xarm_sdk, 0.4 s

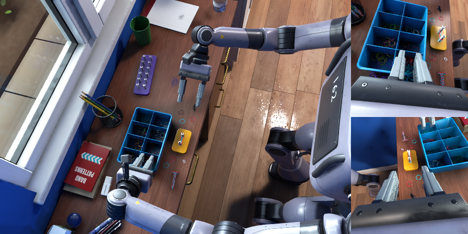R 506 -51 851, 0 83 -56, 100 0 0, 50. L 589 166 806, 2 -77 -64, -100 -2 -1, 21. Camera 349 366 1730, 19 -36 -91, -95 -29 -8
right.set_servo_cartesian([505.7, -51.0, 850.9, -179.8, -55.8, 89.9])
right.set_gripper_position(453)
left.set_servo_cartesian([588.6, 166.1, 806.2, -179.4, -50.2, -89.3])
left.set_gripper_position(190)

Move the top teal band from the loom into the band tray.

left.set_servo_cartesian([587.8, 193.6, 868.2, -179.7, -52.0, -89.0])
left.set_gripper_position(552)
